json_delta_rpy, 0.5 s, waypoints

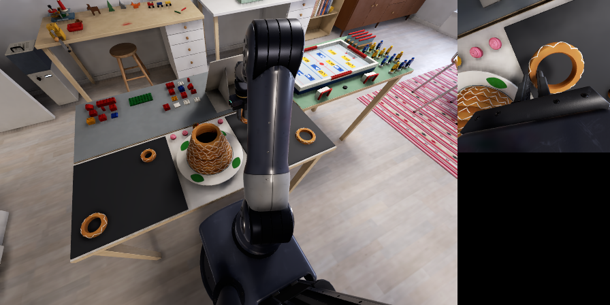R 523 -166 92, 0 1 -100, 0 -100 -1, 16. Base. Camera 6 125 694, 50 -22 -84, -40 -92 0

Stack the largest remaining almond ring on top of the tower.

{"arm": {"position": {"x": -44.2, "y": 104.4, "z": 108.4}, "rotation": {"roll": -0.5, "pitch": 0.3, "yaw": 0.0}, "grip": 0.12}}
